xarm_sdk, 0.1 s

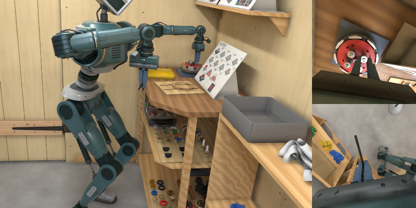R 382 -356 1027, 0 0 -100, -99 -13 0, 4. L 434 644 945, 0 0 -100, 55 -83 0, 17. Base. Camera 758 -1472 1388, -25 90 -35, 95 30 7
right.set_servo_cartesian([381.6, -356.1, 1026.7, 179.9, -0.2, -82.4])
right.set_gripper_position(31)
left.set_servo_cartesian([433.6, 644.1, 945.2, 179.9, 0.1, 33.6])
left.set_gripper_position(135)
base.move(0.0, 0.0, 0.0)

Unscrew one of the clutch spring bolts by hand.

right.set_servo_cartesian([381.6, -356.1, 1026.8, 179.9, -0.2, -82.5])
right.set_gripper_position(4)
left.set_servo_cartesian([434.2, 643.3, 945.1, 179.9, 0.1, 33.6])
left.set_gripper_position(3)
base.move(-0.1, 0.0, 0.0)
